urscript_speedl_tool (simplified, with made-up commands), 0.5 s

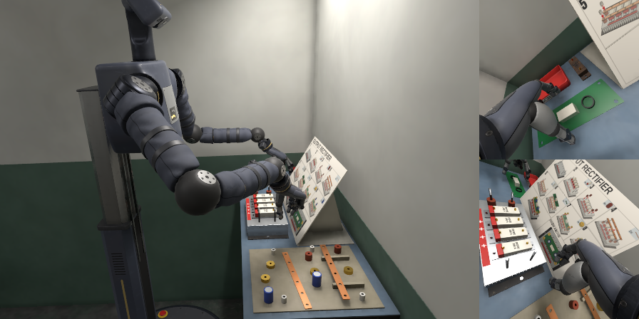R 135 516 947, -8 99 9, 75 0 66, 33, tips 15 23 125, 24 71 125, 7 71 125, -10 40 66, -21 39 60. L 175 576 1468, 0 100 0, -100 0 -1, 94, tips 15 8 124, 24 -101 125, 6 -101 125, -10 -40 66, -22 -39 60. Base. Camera 1475, -1 32 95, 100 4 0

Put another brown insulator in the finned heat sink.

right: speedl(in_tool([-0.225, -0.056, 0.055, 0.00, 0.06, 0.01]), a=5)
right: rq_move(167)
right: set_thumb([0.000, 0.000, 0.000])
right: set_index([0.000, 0.000, 0.000])
right: set_middle([0.000, 0.000, 0.000])
right: set_ring([0.000, 0.000, 0.000])
right: set_little([0.000, 0.000, 0.000])
left: speedl(in_tool([0.000, 0.000, 0.000, 0.00, 0.00, 0.00]), a=5)
left: rq_move(5)
left: set_thumb([0.000, 0.000, 0.000])
left: set_index([0.000, 0.000, 0.000])
left: set_middle([0.000, 0.000, 0.000])
left: set_ring([0.000, 0.000, 0.000])
left: set_little([0.000, 0.000, 0.000])
set_base([0.000, 0.000, 0.000])
